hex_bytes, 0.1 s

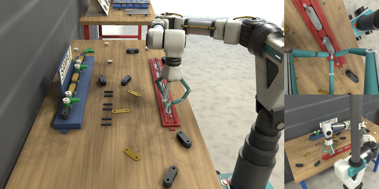R 127 631 903, 1 100 0, 61 -1 -79, 20, tips 0 -16 167, 14 8 168, -14 8 168. Base. Camera 666, 1 53 85, 100 -3 0

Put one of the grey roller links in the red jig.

7FE8027E9800800800E35800800800800800800800800800800800800
